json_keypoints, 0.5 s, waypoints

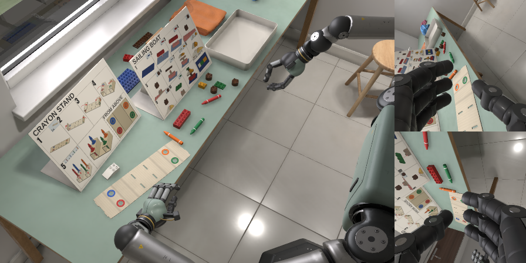R 478 -381 265, 51 34 -79, -85 31 -42, 12, tips 0 -18 146, 23 11 147, 0 11 147, -23 11 147. L 617 155 180, -6 -93 -35, -42 34 -84, 23, tips 0 23 144, 23 -17 146, 0 -17 146, -23 -17 146. Base. Camera 313 707 1336, 23 -56 -79, -91 -42 3
{"right": {"points": [416.1, -422.2, 359.2, 491.3, -385.8, 271.6, 464.3, -376.2, 258.2], "thumb": [0.0, -18.1, 145.6], "index": [23.0, 11.3, 146.8], "middle": [0.0, 11.3, 146.8], "ring": [-23.0, 11.3, 146.8]}, "left": {"points": [623.8, 267.3, 222.2, 608.1, 162.6, 161.7, 626.1, 147.9, 197.8], "thumb": [0.0, 23.3, 143.9], "index": [23.0, -17.3, 145.8], "middle": [0.0, -17.3, 145.8], "ring": [-23.0, -17.3, 145.8]}, "base": [0.0, 0.0, 0.000]}

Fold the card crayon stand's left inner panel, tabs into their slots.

{"right": {"points": [456.6, -400.3, 314.1, 523.0, -357.9, 222.7, 506.4, -339.1, 222.8], "thumb": [0.0, -15.0, 145.4], "index": [23.0, 11.1, 146.5], "middle": [0.0, 11.1, 146.5], "ring": [-23.0, 11.1, 146.5]}, "left": {"points": [645.6, 253.9, 212.3, 640.4, 163.1, 130.9, 645.5, 139.8, 168.7], "thumb": [0.0, 21.7, 144.2], "index": [23.0, -20.3, 146.3], "middle": [0.0, -20.3, 146.3], "ring": [-23.0, -20.3, 146.3]}}
